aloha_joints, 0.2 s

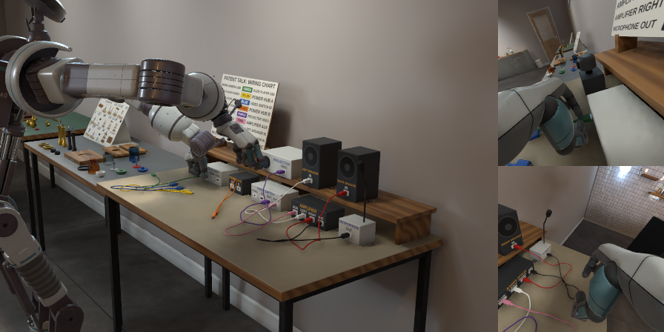R joints 128 77 -126 122 -129 94 -36, 577 -513 1038, 25 0 -97, -1 -100 0, 20, tips 24 30 133, 25 86 135, 9 54 93. L joints 95 17 -114 75 -125 98 -13, 780 149 822, 29 14 -95, 9 -99 -12, 2, tips 23 -41 133, 27 -72 137, 9 -56 78. Torso joints 524. Base. Camera -581 -2102 1571, 57 78 -26, 81 -59 0
[1.655, 0.305, -1.983, 1.317, -2.175, 1.715, -0.222, 0.02, 0.023, -0.041, 0.133, 0.027, -0.072, 0.137, 0.009, -0.056, 0.078, 2.229, 1.337, -2.197, 2.136, -2.248, 1.643, -0.631, 0.17, 0.024, 0.030, 0.133, 0.025, 0.086, 0.135, 0.009, 0.054, 0.093, 0.524, 0.000, 0.000, 0.000]

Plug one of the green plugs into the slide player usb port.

[1.654, 0.310, -1.969, 1.301, -2.166, 1.691, -0.242, 0.00, 0.030, -0.067, 0.118, 0.033, -0.046, 0.117, 0.009, -0.056, 0.078, 2.227, 1.334, -2.197, 2.135, -2.247, 1.642, -0.630, 0.17, 0.024, 0.030, 0.133, 0.025, 0.086, 0.135, 0.009, 0.054, 0.092, 0.524, 0.000, 0.000, 0.000]
